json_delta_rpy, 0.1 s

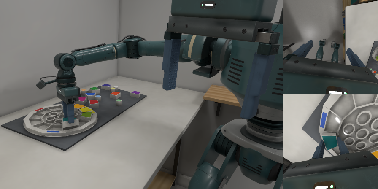R 400 -531 841, 2 13 -99, -13 -98 -13, 41. L 478 51 1126, 0 0 -100, 0 -100 0, 110. Base. Camera 734 198 1215, -66 -68 -32, -73 67 7

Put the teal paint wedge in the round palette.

{"right": {"position": {"x": -0.9, "y": 0.0, "z": -1.4}, "rotation": {"roll": 0.5, "pitch": 0.5, "yaw": 0.0}, "grip": 0.29}}
